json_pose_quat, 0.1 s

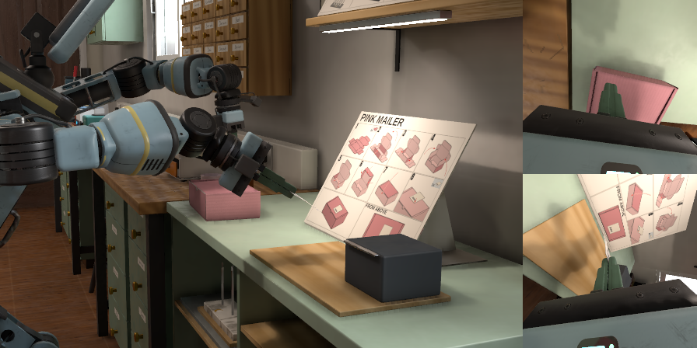R 593 -512 139, 83 -18 -53, 52 -7 85, 0. L 635 54 137, 13 0 -99, 0 -100 0, 0. Base. Camera 186 -1707 362, 28 95 -15, 96 -28 0
{"right": {"position": [0.593, -0.512, 0.139], "rotation": [0.386, 0.667, 0.564, 0.297], "gripper": 0.000}, "left": {"position": [0.635, 0.054, 0.137], "rotation": [0.002, 0.998, 0.002, 0.067], "gripper": 0.000}, "base": [0.000, 0.000, 0.000]}

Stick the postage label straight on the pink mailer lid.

{"right": {"position": [0.587, -0.443, 0.139], "rotation": [0.387, 0.668, 0.564, 0.294]}}
